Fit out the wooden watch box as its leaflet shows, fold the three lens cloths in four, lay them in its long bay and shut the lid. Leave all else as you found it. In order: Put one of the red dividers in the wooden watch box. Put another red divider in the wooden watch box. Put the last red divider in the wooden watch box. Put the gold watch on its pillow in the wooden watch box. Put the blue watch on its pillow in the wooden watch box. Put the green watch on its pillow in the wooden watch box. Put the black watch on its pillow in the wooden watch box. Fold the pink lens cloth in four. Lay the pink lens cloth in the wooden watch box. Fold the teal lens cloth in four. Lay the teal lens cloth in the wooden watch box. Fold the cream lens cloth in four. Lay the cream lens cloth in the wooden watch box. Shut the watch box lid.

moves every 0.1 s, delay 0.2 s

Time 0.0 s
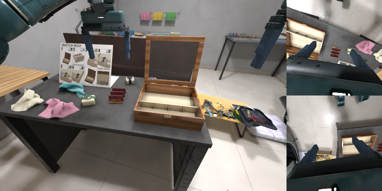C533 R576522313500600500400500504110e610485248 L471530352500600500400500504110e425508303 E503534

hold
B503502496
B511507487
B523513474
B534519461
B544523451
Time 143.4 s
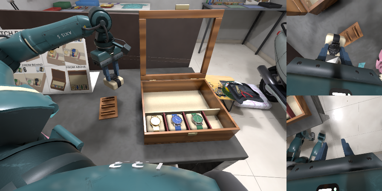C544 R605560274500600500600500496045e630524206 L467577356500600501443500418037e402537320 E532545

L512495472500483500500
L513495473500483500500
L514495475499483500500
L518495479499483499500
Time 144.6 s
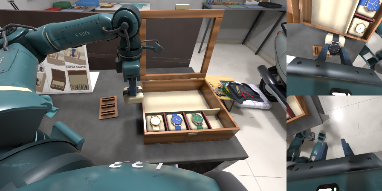C544 R605559274500600500600500496045e630524206 L492572331500600500515500401037e418534331 E532545

L528499489500483499500
L527499490500483500500
L527498490500483500500
L527498490500483500500e529492506
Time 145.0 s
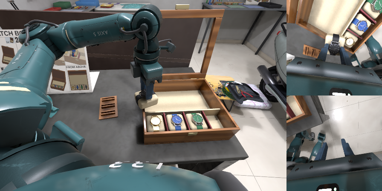C544 R605559274500600500600500496045e630524206 L504572326500600500539500408037e430532337 E532545

L527499490500483500500
L528499490500483500500
L528499490500483499500
L529499492500483499500
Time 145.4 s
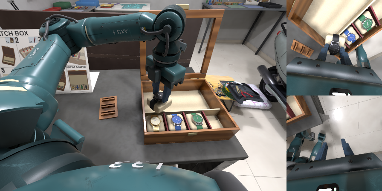C544 R605559274500600500600500496045e630524206 L515572322500600500561500421037e442530340 E532545

L530500494500483500500
L531500495500483500500
L532500495500483500500
L532500495500483500500
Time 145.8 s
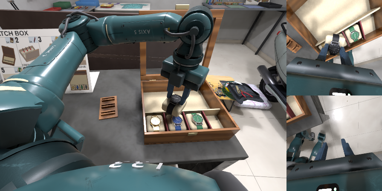C544 R605559274500600500600500496045e630524206 L528572319500600500579500439037e456528340 E532545

L532500495500484500500
L532500496500484499500
L531500496500483499500
L531500495500483500500
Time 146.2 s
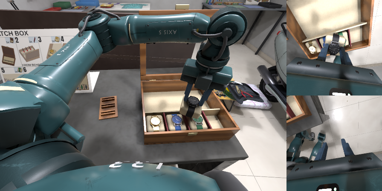C544 R605559274500600500600500496045e630524206 L542572318499600500592500460037e470527339 E532545

L532500495500483500500
L532501496500483500500
L530502496501484499500
L526504497501486499500
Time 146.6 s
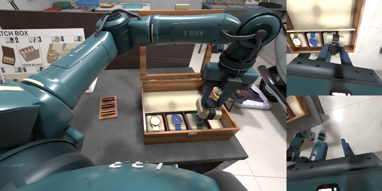C544 R605559274500600500600500496045e630524206 L556572316499600499599500485037e482526335 E532545

L521505497500489499500
L513508498500493500500
L507509499500496500500
L503508500
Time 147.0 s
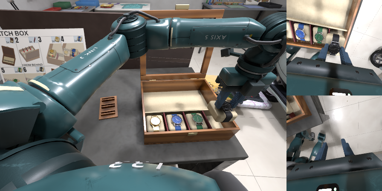C544 R605559274500600500600500496045e630524206 L566574315500600500600500504037e492526330 E532545

L501505500
L500503500
hold
hold
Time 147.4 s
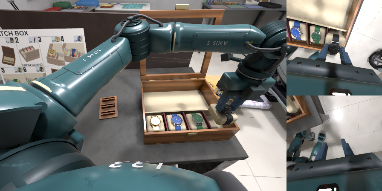C544 R605559274500600500600500496045e630524206 L567577315500600500600500506037e494528330 E532545

L500499500
hold
L501501500
L501502499
L501504499
L501505500
L501506500
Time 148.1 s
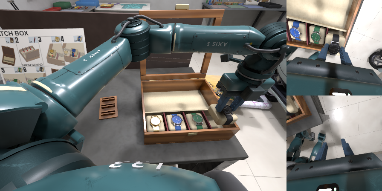C544 R605559274500600500600500496045e630524206 L567577315500600500600500506037e494528330 E532545

L501506500
L500506499
L500506500
L500506500500499500500
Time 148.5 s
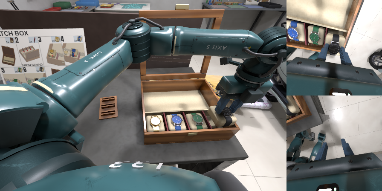C544 R605559274500600500600500496045e630524206 L568580315500600500600500506037e495529329 E532545

L500505500
L500505500
L500505500
L500505500
